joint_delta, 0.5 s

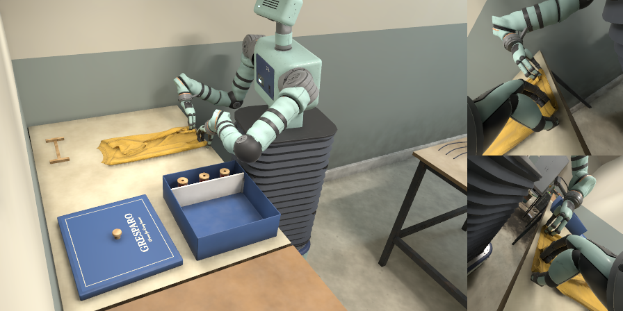R joints 12 14 3 115 111 -132 -16, 359 -163 16, 0 16 -99, 2 99 16, 30, tips 13 18 105, 18 61 105, 4 60 105. L joints 61 43 -82 123 49 -53 47, 333 -17 14, 3 -9 -100, -32 94 -9, 29, tips 12 -19 105, 18 -61 105, 3 -61 105. Torso joints 239. Base. Camera 753 1384 923, -31 -78 -55, -94 32 8

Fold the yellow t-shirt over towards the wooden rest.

R499497501497497500495501t500500500i500500500m500499500 L499499500499499501499501t500500500i500500500m500500500 B500500500
